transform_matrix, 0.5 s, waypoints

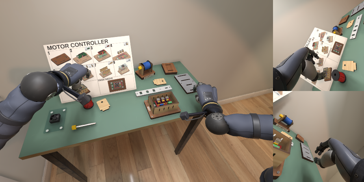R 484 -405 97, 60 -34 -73, 72 -17 67, 13, tips 15 33 124, 23 61 125, 6 61 125, -10 40 66, -22 39 59. L 571 101 194, 46 8 -89, -76 56 -34, 36, tips 15 -12 125, 15 -82 126, 6 -44 74, -10 -40 66, -21 -39 60. Base. Head -14 46. Camera 129 -19 558, 68 -16 -71, -23 -97 0
right matrix: 0.353 0.722 0.595 0.484 0.924 -0.170 -0.342 -0.405 -0.145 0.671 -0.727 0.097; gripper: 0.013; thumb: 0.015 0.033 0.124; index: 0.023 0.061 0.125; middle: 0.006 0.061 0.125; ring: -0.010 0.040 0.066; little: -0.022 0.039 0.059
left matrix: -0.470 -0.755 0.457 0.571 -0.824 0.560 0.079 0.101 -0.316 -0.340 -0.886 0.194; gripper: 0.036; thumb: 0.015 -0.012 0.125; index: 0.015 -0.082 0.126; middle: 0.006 -0.044 0.074; ring: -0.010 -0.040 0.066; little: -0.021 -0.039 0.060
base: 0.000 0.000 0.000
head: -0.236 0.796

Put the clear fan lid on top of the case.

right matrix: 0.397 0.590 0.703 0.486 0.918 -0.256 -0.303 -0.449 0.002 0.765 -0.643 0.072; gripper: 0.012; thumb: 0.015 0.034 0.124; index: 0.023 0.060 0.125; little: -0.021 0.039 0.058
left matrix: -0.258 -0.906 0.334 0.564 -0.824 0.387 0.413 0.161 -0.504 -0.169 -0.847 0.165; middle: 0.006 -0.043 0.074; ring: -0.010 -0.040 0.067
base: 0.000 0.000 -0.001
